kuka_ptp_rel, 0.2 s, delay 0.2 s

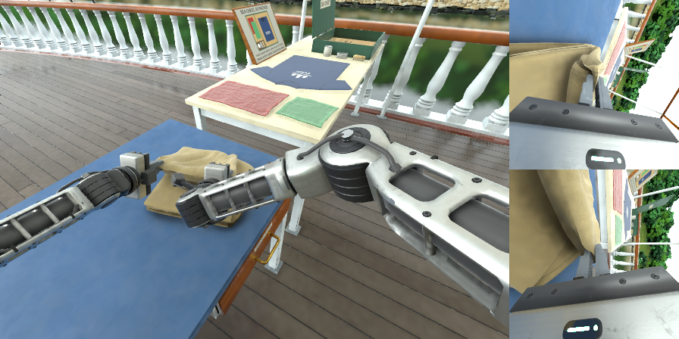R joints 79 -8 -119 71 -156 84 30, 571 27 925, 86 -26 -43, 41 -13 90, 7. L joints 43 46 -60 85 18 -23 -43, 633 233 924, 87 -25 -43, 41 -13 90, 7. Torso joints 468. Base. Head -5 42. Camera 123 -7 1348, 74 -6 -67, -9 -100 0

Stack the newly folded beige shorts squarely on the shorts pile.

R: PTP_REL {A1 -1.51, A2 -1.04, A3 -1.25, A4 0.08, A5 -1.09, A6 1.60, A7 1.44}
R: GRIP(5.8)
L: PTP_REL {A1 -4.36, A2 0.30, A3 3.06, A4 1.19, A5 -4.32, A6 1.10, A7 1.65}
L: GRIP(4.0)
